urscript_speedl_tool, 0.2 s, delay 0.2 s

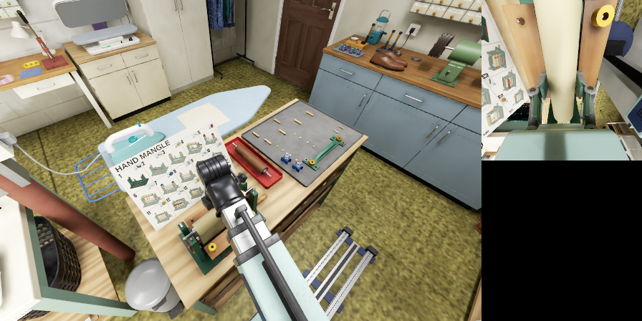R -68 622 295, 0 100 0, 65 0 -76, 46. Base. Head 50 50. Camera 778, 0 77 64, 100 0 0

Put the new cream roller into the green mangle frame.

speedl(in_tool([0.000, -0.001, 0.018, 0.00, 0.00, 0.00]), a=5)
rq_move(203)
set_base([0.000, 0.000, 0.00])
set_head([0.00, 0.00])
